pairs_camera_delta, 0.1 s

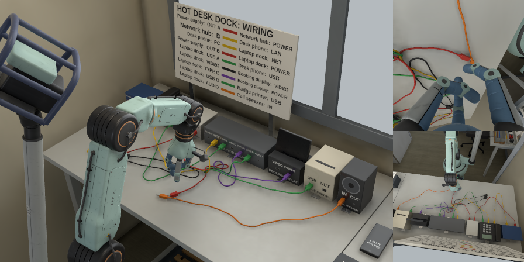R -62 148 1708, -14 85 51, -91 9 -40, 28, tips 0 28 102, 17 9 147, -16 9 146. Base. Camera 1179, -7 -81 -58

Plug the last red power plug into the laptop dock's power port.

position x=-6 y=+28 z=+0 rotation rx=-0.7 ry=-6.5 rz=-4.9 grip=+1 thumb thumb_x=+0 thumb_y=+0 thumb_z=+0 index index_x=+0 index_y=+0 index_z=-1 middle middle_x=+0 middle_y=+0 middle_z=+0
